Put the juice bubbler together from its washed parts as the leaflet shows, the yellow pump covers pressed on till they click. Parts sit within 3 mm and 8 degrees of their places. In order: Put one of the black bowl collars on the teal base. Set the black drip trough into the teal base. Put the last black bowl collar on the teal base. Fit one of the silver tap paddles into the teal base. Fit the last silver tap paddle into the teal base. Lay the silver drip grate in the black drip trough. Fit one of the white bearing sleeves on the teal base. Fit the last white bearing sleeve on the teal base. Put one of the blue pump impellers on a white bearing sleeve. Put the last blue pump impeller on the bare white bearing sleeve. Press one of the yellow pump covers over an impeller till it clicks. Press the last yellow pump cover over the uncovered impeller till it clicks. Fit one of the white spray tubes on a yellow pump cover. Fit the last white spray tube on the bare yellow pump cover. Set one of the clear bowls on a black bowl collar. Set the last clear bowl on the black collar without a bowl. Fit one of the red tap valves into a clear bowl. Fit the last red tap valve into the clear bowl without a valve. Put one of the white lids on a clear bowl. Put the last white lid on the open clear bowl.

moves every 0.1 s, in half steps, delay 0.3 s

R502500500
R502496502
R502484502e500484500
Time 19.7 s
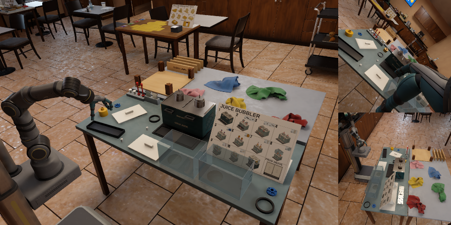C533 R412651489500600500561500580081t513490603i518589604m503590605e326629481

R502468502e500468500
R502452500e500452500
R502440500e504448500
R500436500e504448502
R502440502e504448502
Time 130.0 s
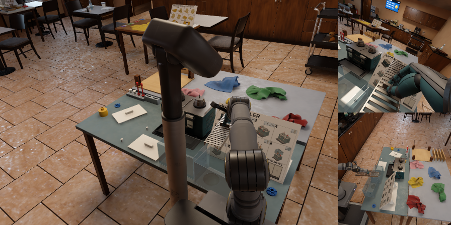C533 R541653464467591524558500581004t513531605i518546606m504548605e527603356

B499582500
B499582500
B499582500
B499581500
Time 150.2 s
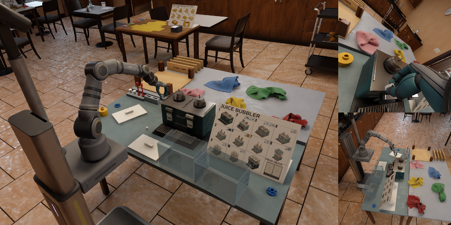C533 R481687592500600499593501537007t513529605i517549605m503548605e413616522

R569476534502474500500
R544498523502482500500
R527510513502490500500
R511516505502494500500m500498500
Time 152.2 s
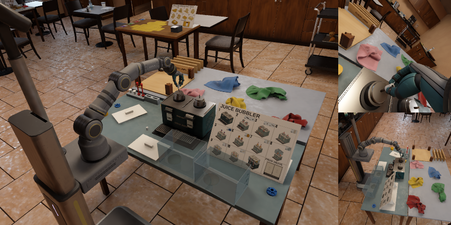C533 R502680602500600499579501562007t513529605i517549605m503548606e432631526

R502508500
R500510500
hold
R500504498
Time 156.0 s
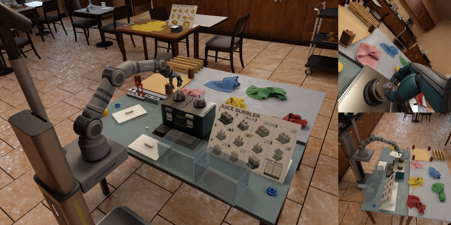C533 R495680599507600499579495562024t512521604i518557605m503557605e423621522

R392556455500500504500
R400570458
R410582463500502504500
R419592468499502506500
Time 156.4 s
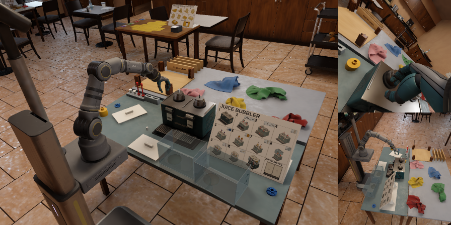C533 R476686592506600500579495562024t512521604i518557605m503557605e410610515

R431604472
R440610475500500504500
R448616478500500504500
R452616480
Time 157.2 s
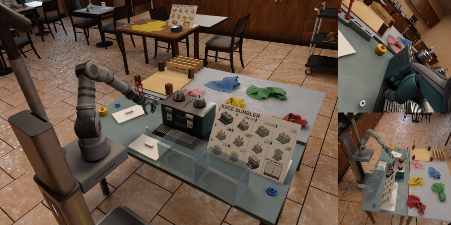C533 R452721582501600500579499561024t512521604i518557605m503557605e394617527

R487544492502500502500
R491532495
R494520497
R496514498
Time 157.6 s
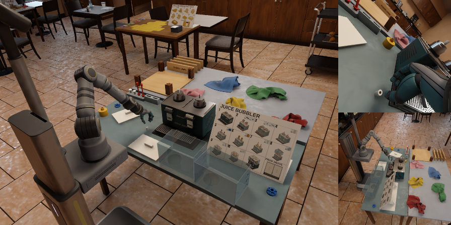C533 R448734581501600500579500561024t512521604i518557605m503557605e388626534

hold
hold
hold
hold
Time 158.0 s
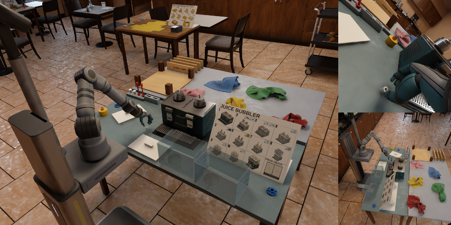C533 R447736580500600501579500561024t512521604i518557605m503557605e388628536

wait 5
R500514500498500500500
R500526500
R500532500
R502528498
R502520498
R502516498
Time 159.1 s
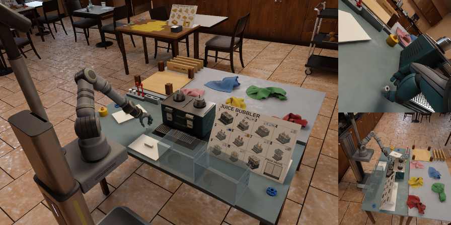C533 R447739580500600500579500561024t512521604i518557605m503557605e387631537

hold
hold
hold
Rt500502500i500498500m500498500
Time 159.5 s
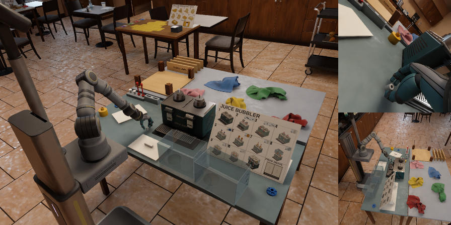C533 R447743580500600500579500561024t512521604i518557605m503557605e387633539

Rt500504500i500495500m500496500
Rm500496500
Rt500503500i500495500m500496500
Rt500503500i500495500m500495500
Ri500495500
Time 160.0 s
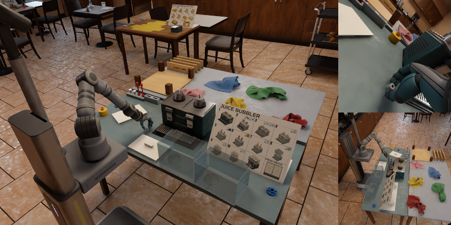C533 R447743580500600500579500561018t513524604i518554605m503554605e387633539

Rt500503500i500495500m500495500
Rt500503500i500495500m500495500
Rt500503500i500495500m500495500
Rt500498500i500494500m501500500
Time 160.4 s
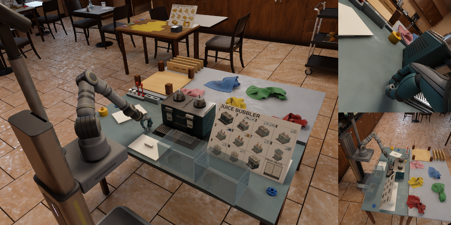C533 R447743580500600500579500561010t513526604i518548605m503550605e387633539

Rt500503499i500498499m500499499
Rt500506498i499498498
Ri499499499m500498500
Rt500504499m500498499
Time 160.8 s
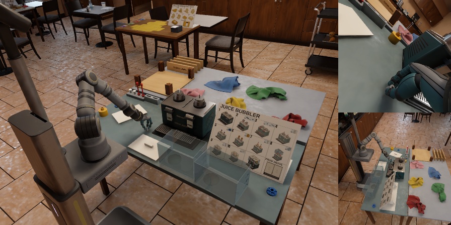C533 R447743580500600500579500561008t513526604i518544606m504548605e387633539

Rt500503500m501497499
Ri500498499
hold
R502500500
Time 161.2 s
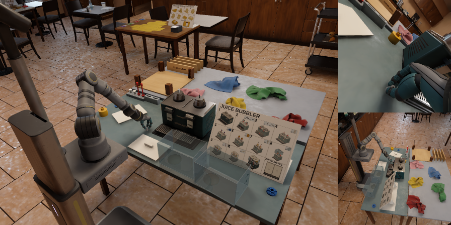C533 R447743580500600500579500561006t513528604i517544605m503548606e387633539

R502498500
R504484502
R505464507
R512436518
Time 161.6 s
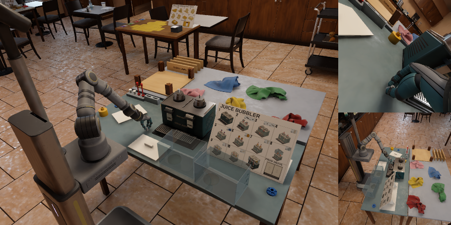C533 R447743580500600500579500561006t513527604i517544605m504548606e387633539

R521414531
R531398544
R538390553
R543386559
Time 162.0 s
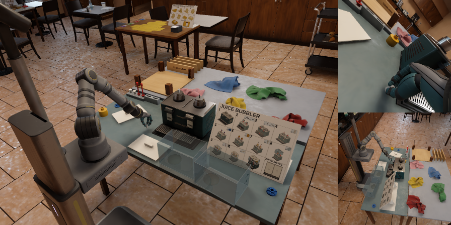C533 R448734583500600500579500561006t513527604i517544605m504548606e390627535

R545382562e572458452
R545384562e565470459
R545382562500498500500e556482468
R543384561
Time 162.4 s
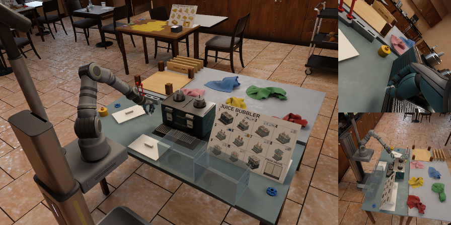C533 R455716592500600500579500561006t513527604i517544605m504548606e400617527

R543386563
R541390561
R540398557
R533414546
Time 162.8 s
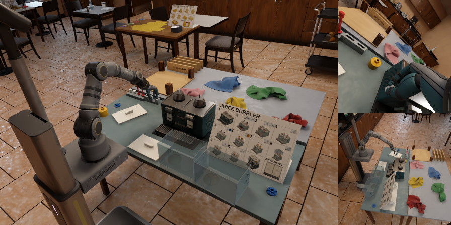C533 R462696603500600499579500561006t513527604i517544605m504548606e409615523

R526434535
R517452526
R514468518
R509478511
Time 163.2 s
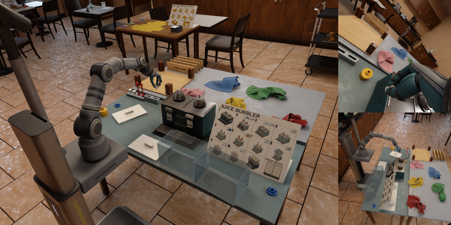C533 R468680612500600499579501562006t513527604i517544605m504548606e413619525

R505486507
hold
hold
R502500500
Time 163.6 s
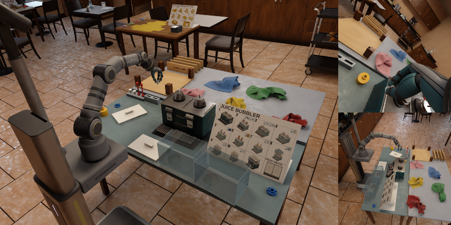C533 R469676614500600499579500562006t513527604i517544605m504548606e415621527

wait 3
B501494500
B503483500
B505470500
B507458500
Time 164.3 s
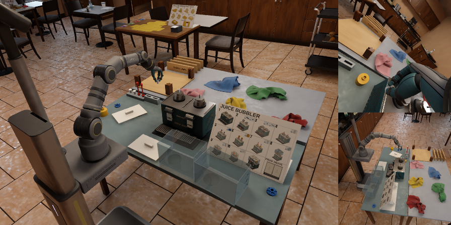C533 R470675615500600499579500562006t513527604i517544605m504548606e415621527

B508448501
B510440501
B511434501
B511431500
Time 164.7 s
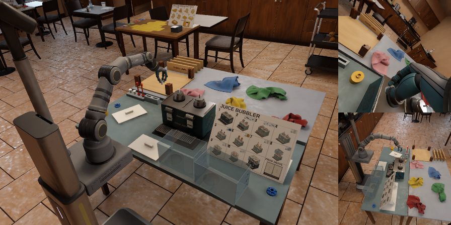C533 R481675608500600499579500562006t513527604i517544605m504548606e429621519

B511430500
B511433500
B510437501
B509445501
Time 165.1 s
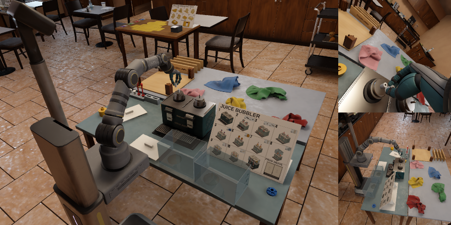C533 R505676596500600499579500562006t513527604i517544605m504548606e453621506

B507454501
B505466500
B503478500
hold
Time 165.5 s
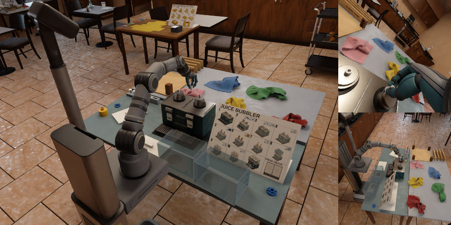C533 R526675584500600500579500562006t513527604i517544605m504548606e473621495

hold
hold
hold
hold
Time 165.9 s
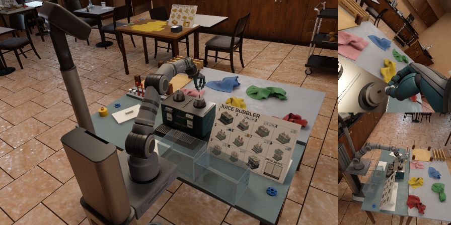C533 R533676580500600500578500562006t513527604i517544605m504548606e478621492

R502508498
R502516498500502500500
R502520496
R502518498
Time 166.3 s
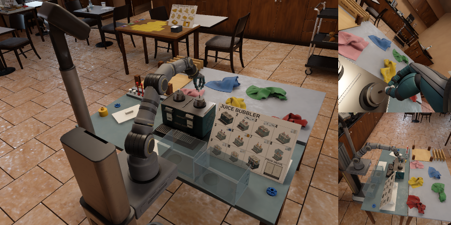C533 R532675580500600499579500562006t513527604i517544605m504548606e478621493

R502514498
R502510498
R502506498502500500500
hold
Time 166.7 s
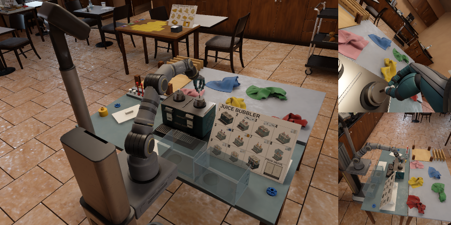C533 R532679580500600499579500561006t513527604i517544605m504548606e478621493

hold
hold
hold
hold
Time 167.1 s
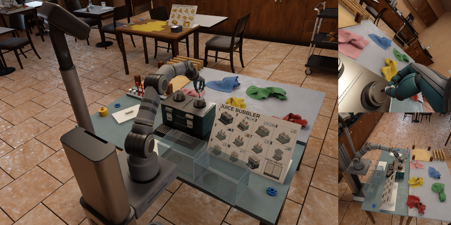C533 R532680580500600500579500561006t513527604i517544605m504548606e478621493

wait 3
R504500502
R508504503
R508506503
R506506501
R502506500
R500508500
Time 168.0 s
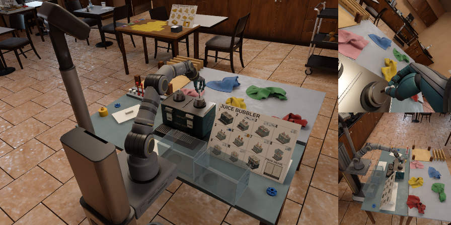C533 R533680581500600500579500561006t513527604i517544605m504548606e478622493

R500510500
R500510498
R502508498
hold
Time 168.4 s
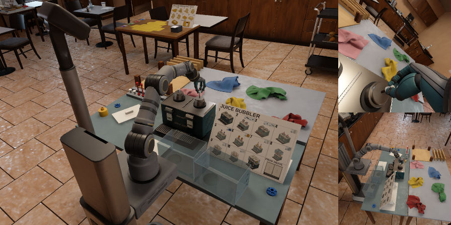C533 R533682581500600500579500561006t513527604i517544605m504548606e478623494

hold
hold
hold
hold
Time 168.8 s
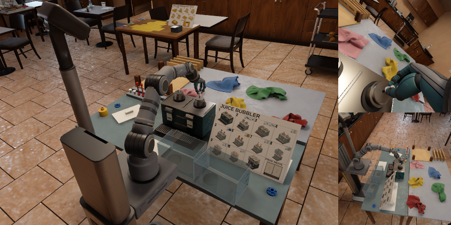C533 R533683581500600500579500561006t513527604i517543605m504548606e478623494

hold
R500508500498500500500
R502516500498500502500
R502522500
R502520498
R502516498
R502512498498500500500i501500500
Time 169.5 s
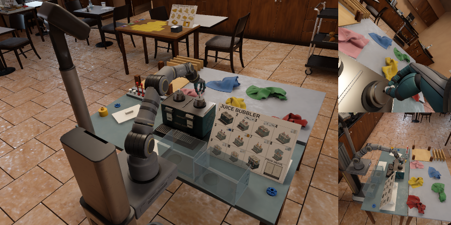C533 R533685581500600499579501561006t513527605i517543605m504548606e479624495

Rt500501500i500499500m500499500
Rt500499500i500501500m500501500
R502500498t500498500m500502500
Rt499498500i500502500m500503500
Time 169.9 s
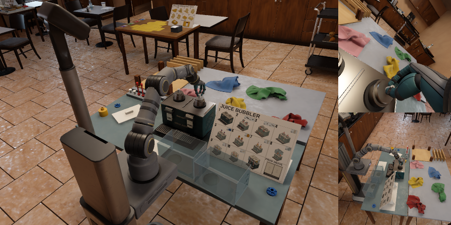C533 R533687581499600499579501561006t513527605i518544605m504547605e479624495

Rt499497500i500503500m500503500
Rt499494500i500509500m500507500
Rt499494500i500512500m500507500
Rt500497500i500509501
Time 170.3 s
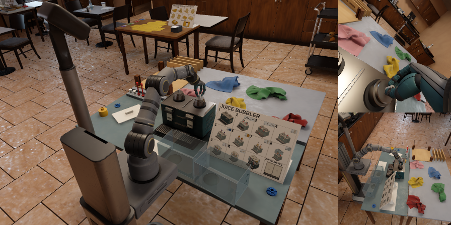C533 R533688581500600498579501561010t514525605i518545605m504550606e479624495

Rt500501500
hold
hold
R500484498
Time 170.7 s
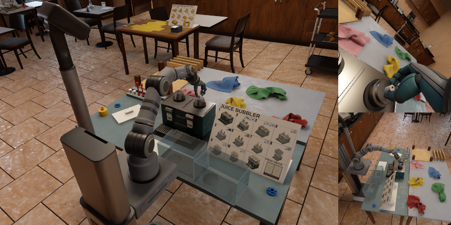C533 R533688581500600498579501561024t513520605i518556606m504557606e479624495

R503464494t500499500i500502500m500501500
R510436481502498500500t500493500i500507500m500507500
R520420462t500488500i500513500m500512500
R533414437500496500500t500485500i500515500m500515500
R544422416500496500500
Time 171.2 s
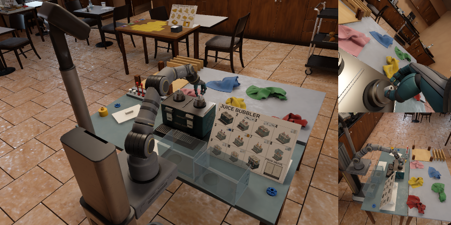C533 R534684581500600498579501561023t513521605i518557606m504557606e479623494

R554444398500494500500
R559466388500494500500
R560490382500494500500
R562508380500494500500
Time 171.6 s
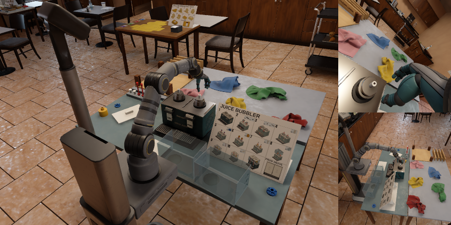C533 R539671570500600499578501563052t513507605i518572606m504572606e480614484

R562520380
R562526382500496502500
R560528384500496502500
R560530384500494500500
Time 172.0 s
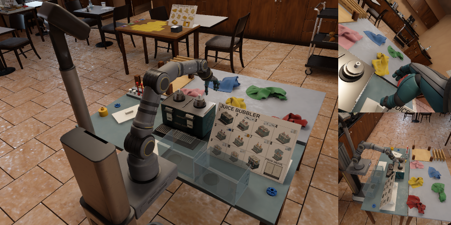C533 R549669550500600500575500566055t513506605i518573606m504573606e481608472

R560530382500494500500
R562530382500494500500
R562530382
R562530384500494500500
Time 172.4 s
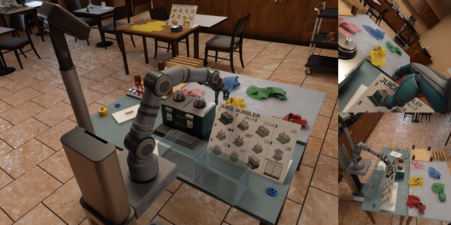C533 R560674531500600500573500568055t513506605i518573606m504573606e483606464

R560530382
R560530382500494500500
R560530384500494500500
R562532384500494500500
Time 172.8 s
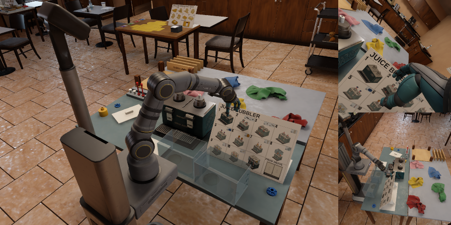C533 R570679511500600500571500570055t513506605i518573606m504573606e488607457

R561532386500494500500
R560538386
R557546388500496500500
R555558394500494500500
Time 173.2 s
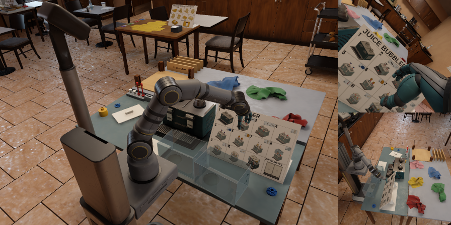C533 R580685491500600500569500573055t513506605i518573606m504573606e495610450

R552572401
R547584409500494500500
R541596420
R536606430500494498500
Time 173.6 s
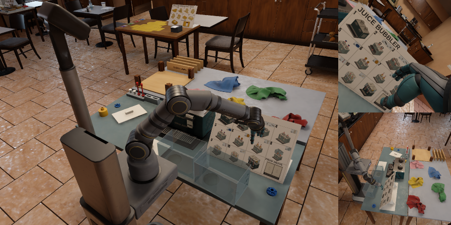C533 R590693472499600500566500575055t513506605i518573606m504573606e504618443

R533614439
R529618445500494498500
R526616451
R523608456500496500500
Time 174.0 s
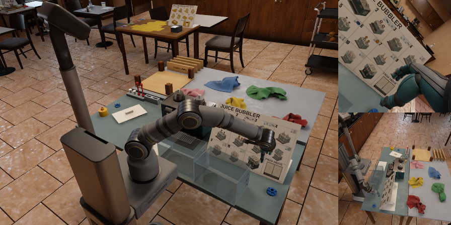C533 R598709458499600500564500577055t513506605i518573606m504573606e514631436

R518590464500496500500
R513570471
R510550481
R507534489
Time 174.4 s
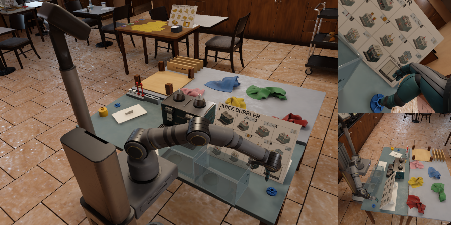C533 R602729450499600501562500579055t513506605i518573606m504573606e520647432

R505522493
R502512496
R500506498
R500502500
